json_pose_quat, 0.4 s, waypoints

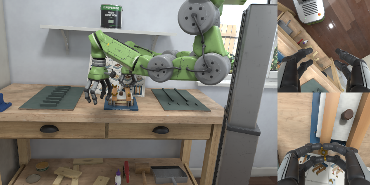R 533 -345 965, 0 1 -100, 82 57 0, 0, tips 18 -11 130, 18 4 129, -18 11 131, -18 -5 130. L 482 127 1024, 0 -1 -100, 25 97 -1, 60, tips 18 38 147, 18 -38 147, -18 -38 146, -18 38 146. Base. Camera 20 953 1323, 30 -91 -27, -94 -33 6
{"right": {"position": [0.533, -0.345, 0.965], "rotation": [0.001, -0.461, -0.887, -0.003], "gripper": 0.000, "thumb": [0.018, -0.011, 0.130], "index": [0.018, 0.004, 0.129], "middle": [-0.018, 0.011, 0.131], "ring": [-0.018, -0.005, 0.130]}, "left": {"position": [0.482, 0.127, 1.024], "rotation": [0.001, 0.125, 0.992, -0.003], "gripper": 0.060, "thumb": [0.018, 0.038, 0.147], "index": [0.018, -0.038, 0.147], "middle": [-0.018, -0.038, 0.146], "ring": [-0.018, 0.038, 0.146]}, "base": [0.000, 0.000, 0.000]}

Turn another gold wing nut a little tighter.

{"right": {"position": [0.533, -0.344, 0.965], "rotation": [0.001, -0.489, -0.872, -0.002], "thumb": [0.018, 0.009, 0.116], "index": [0.018, -0.017, 0.111], "middle": [-0.018, -0.019, 0.106], "ring": [-0.018, 0.018, 0.111]}, "left": {"rotation": [0.002, 0.125, 0.992, -0.003], "index": [0.018, -0.038, 0.146]}}
